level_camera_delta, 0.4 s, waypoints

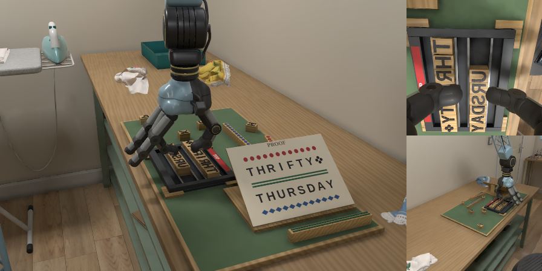R -40 413 819, -1 100 0, -95 -1 -33, 28, tips 0 -27 158, 30 121 161, 0 25 160, -30 120 161. Camera 484, 0 41 91, 100 -1 0

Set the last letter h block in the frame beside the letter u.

R569493599499533501501t500500500i500504496m500499500r500505495
